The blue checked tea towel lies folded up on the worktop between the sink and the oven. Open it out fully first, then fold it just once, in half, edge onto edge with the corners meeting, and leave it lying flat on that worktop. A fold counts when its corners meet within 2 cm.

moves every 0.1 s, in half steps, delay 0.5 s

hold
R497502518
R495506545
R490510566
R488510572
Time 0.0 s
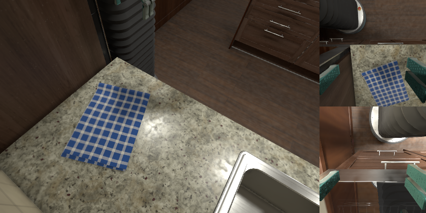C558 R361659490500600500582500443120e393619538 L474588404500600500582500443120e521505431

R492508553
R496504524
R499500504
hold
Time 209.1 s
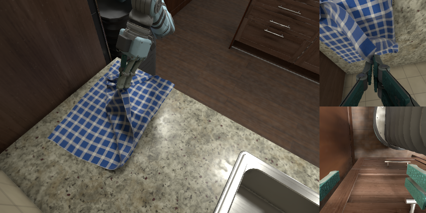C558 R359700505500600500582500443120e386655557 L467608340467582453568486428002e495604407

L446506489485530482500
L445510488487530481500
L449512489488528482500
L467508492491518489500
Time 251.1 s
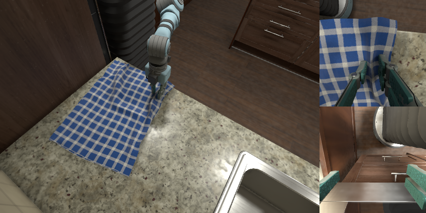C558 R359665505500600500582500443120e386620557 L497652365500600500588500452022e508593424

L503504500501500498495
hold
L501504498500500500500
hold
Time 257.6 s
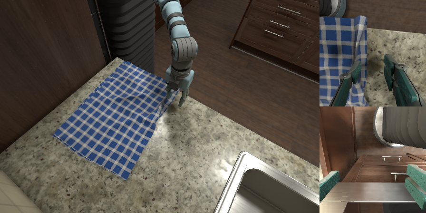C558 R359665505500600500582500443120e386620557 L515644352501600500588499452046e500571409

L467510519483508510500
L478524511
L488528504499502504500
L496526499
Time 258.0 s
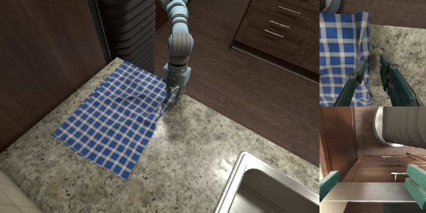C558 R359665505500600500582500443120e386620557 L511644354500599487586494449030e513585422

L500518500
L499510502
L499504502
hold
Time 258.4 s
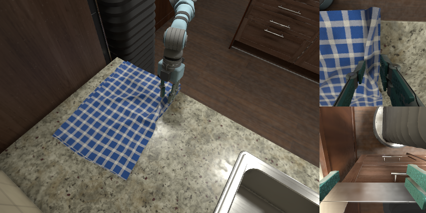C558 R359665505500600500582500443120e386620557 L506647356495598479584493446030e519588427

L500500500
hold
L500500500500500500490
hold
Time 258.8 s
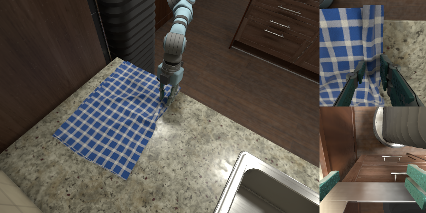C558 R359665505500600500582500443120e386620557 L506650356494598479584493446030e518589427

L497500500500500500482
hold
L499500502500500500488
hold
L499502502
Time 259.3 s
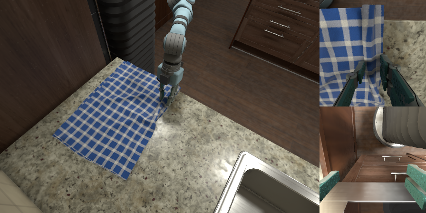C558 R359665505500600500582500443120e386620557 L506650356494598479584493446022e518589428

hold
hold
L499504502
L499502502
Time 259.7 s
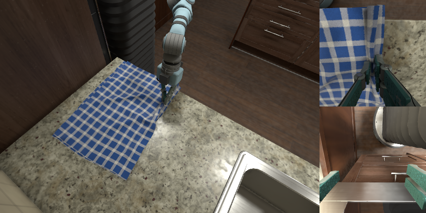C558 R359665505500600500582500443120e386620557 L506650356494598479584493446003e518589428

L500500500
L501498498
L501496498
L504492498
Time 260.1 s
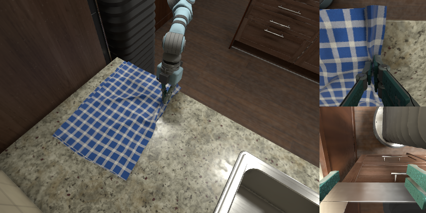C558 R359665505500600500582500443120e386620557 L506650357495598479584493446003e518590428

L504490498
L505488496
L504492498
hold
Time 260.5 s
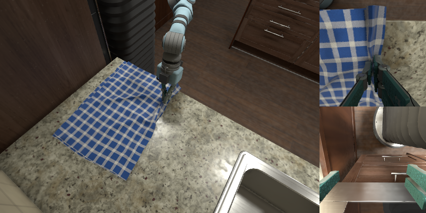C558 R359665505500600500582500443120e386620557 L506650357495598479584493446002e518589428

hold
L504492498
L506486495
L509484494
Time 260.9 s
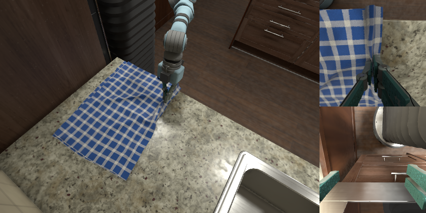C558 R359665505500600500582500443120e386620557 L507647356494598479584493446002e519588427

L510488492
L511490491
L514494490
L515498489
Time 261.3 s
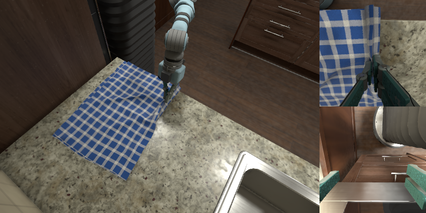C558 R359665505500600500582500443120e386620557 L508646355494598479584493446002e519587427

L514502490
L509502494
hold
L500500500
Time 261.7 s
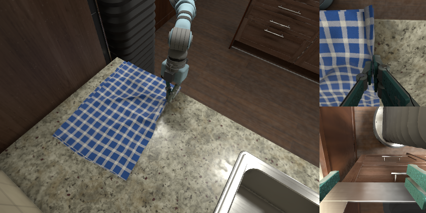C558 R359665505500600500582500443120e386620557 L510644353494598480584494446002e519585425

hold
hold
hold
L504506498
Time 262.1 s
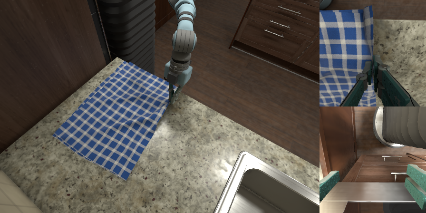C558 R359665505500600500582500443120e386620557 L512644352494598479584494446002e518585424

L508512496
L509516494
L507516497
L504516498
L501514498498500499520
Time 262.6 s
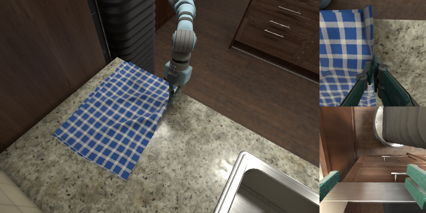C558 R359665505500600500582500443120e386620557 L512645352494598479584494446002e517585424

L501508498
L504502498
L504498498
L503496500
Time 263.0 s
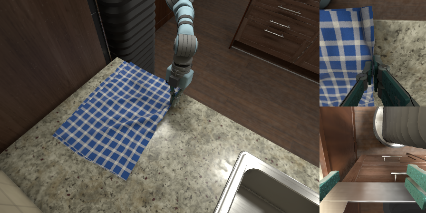C558 R359665505500600500582500443120e386620557 L514648351494598479584494446002e515586423

L501490498
L501484498
L502472501
L499462504502500501504
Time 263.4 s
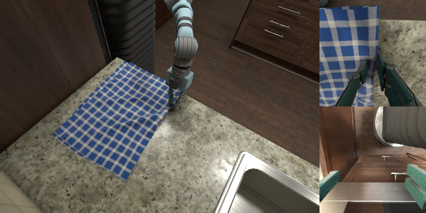C558 R359665505500600500582500443120e386620557 L514649351494598479584493446022e514586422

L496454512
L490450518
L492468514500500500500
hold
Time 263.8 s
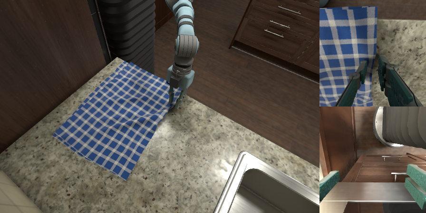C558 R359665505500600500582500443120e386620557 L515646350495598479584493446022e516585423

hold
hold
hold
hold
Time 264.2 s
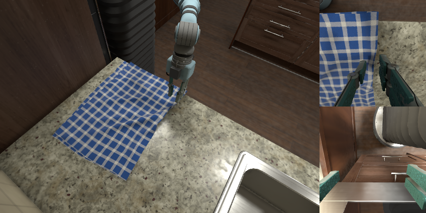C558 R359665505500600500582500443120e386620557 L513637353495598479584492446026e522581425

hold
hold
L470488487485496504540
L441478473471492507540
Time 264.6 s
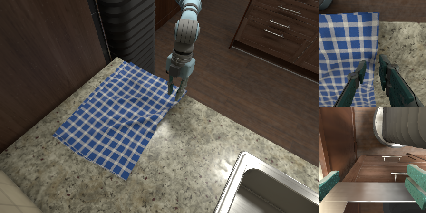C558 R359665505500600500582500443120e386620557 L513637353495598479584493446026e522581425

L424472469465490508540
L419470466463490508540
L413468461464490509540
L407468459467490509526
L404466455473490508500
L406466454479490510500
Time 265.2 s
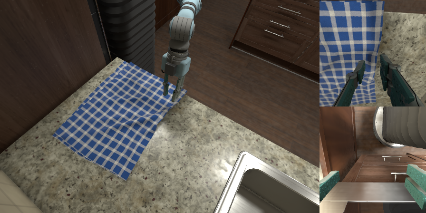C558 R359665505500600500582500443120e386620557 L506634349493594466586488451045e524583428

L404464452485492511500
L403464454492492511500
L401462453496490509500
L404464452499490509500
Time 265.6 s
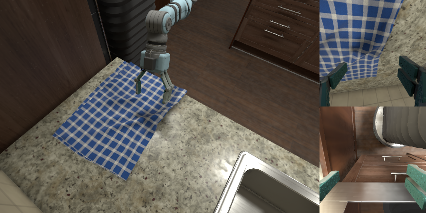C558 R359665505500600500582500443120e387620557 L485626340493581442591482463100e514592427

L404462452500492510500
L409464459500494510500
L442476474498496506500
hold
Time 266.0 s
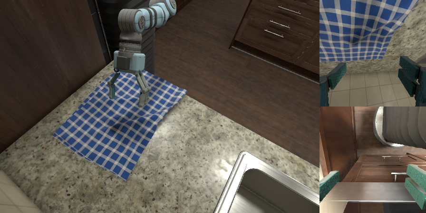C558 R359665505500600500582500443120e387620557 L467620331491577437594486469100e491594419

L500498500
hold
hold
hold
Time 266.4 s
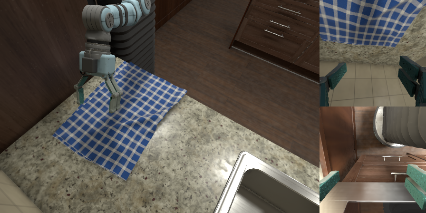C558 R359665505500600500582500443120e387620557 L448613322490577437596492475100e472585412

R497504500 L497502500
R499514502e500514500 L499512502e500514500
R502526501e500530500 L500526500e500530500
R502540501e500544500 L502542501e501544498
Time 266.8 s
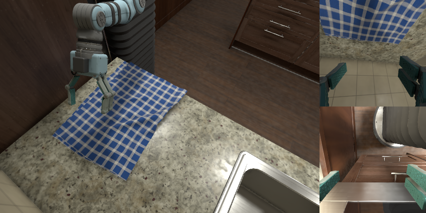C558 R359665505500600500582500443120e386620557 L447612321490576436597493475100e472585413

R501548498e501546498 L501548498e502546501
R500552500e503544500 L500552500e502546501
R500546500e502542501 L498546499e500544500
R500540500e500542500 L500538500e500542500
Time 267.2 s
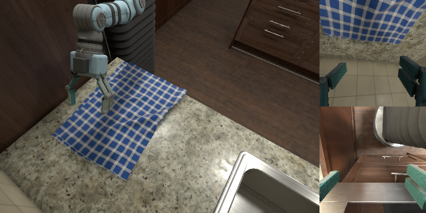C558 R359668505500600500582500443120e387623557 L447614321490576436597492475100e472588413

R500540500e498542499 L500538500e500542500
R500542500e500544500 L500542500e500544500
R500540500e500544500 L500540500e500544500
R500542500e500542500 L500542500e500544500
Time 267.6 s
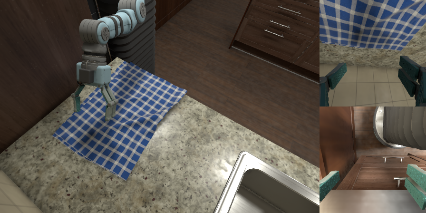C558 R359678505500600500582500443120e387632557 L447625321490576436597493475100e472598413

R500542500e500542500 L500542500e500542500
R500540500e500542500 L499540502e500542500
R500536500e497542500 L499536502e501542498
R500526500e496540499 L500526500e500536497
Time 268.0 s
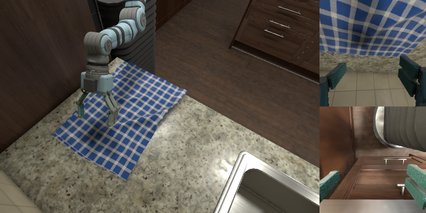C558 R359687505500600500582500443120e387642557 L447634321490576436597493475100e472607413

R500514500e496524499 L500514500e501520498
hold
hold
L502502501
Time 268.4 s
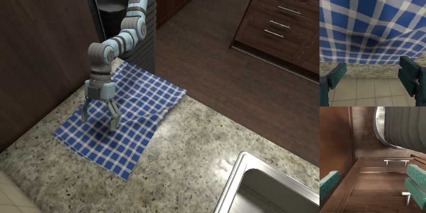C558 R359697505500600500582500443120e387651557 L447644321489576436597493475100e472616413

hold
hold
L500510500
L500524500
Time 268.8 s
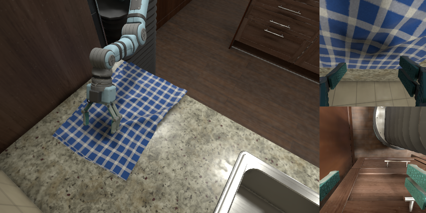C558 R359699505500600500582500443120e386654557 L447645321489576436597493475100e472618412

L500528500
L500526500
L500520500
L500514500
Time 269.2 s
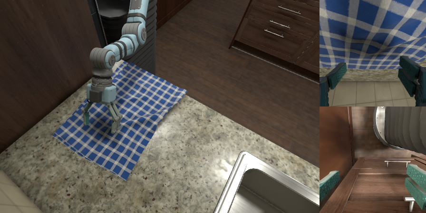C558 R359699505500600500582500443120e386654557 L447646321490576436597492475100e472619413

L500508500
L500506500
hold
L500506500
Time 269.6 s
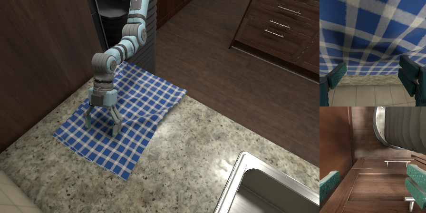C558 R359699505500600500582500443120e386654557 L447652321490576436597493475100e472620413

hold
hold
L500506493499500502500
L500506486496500502500
